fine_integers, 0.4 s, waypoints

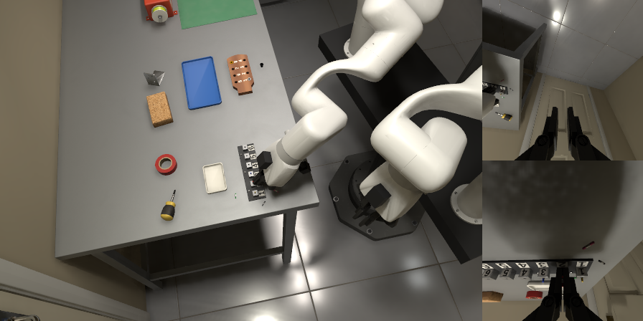R 620 67 39, 50 -11 -86, 23 97 0, 2. L 461 303 184, 42 7 -91, -18 98 0, 13. Camera 759 497 1042, -10 -45 -89, -93 36 -8
62036,6737,3945,2968,25936,-778,183,46061,30312,18415,-2385,26955,508,1300

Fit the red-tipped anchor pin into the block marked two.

62039,6738,3641,2968,25939,-770,0,46053,30316,18418,-2382,26954,509,1300
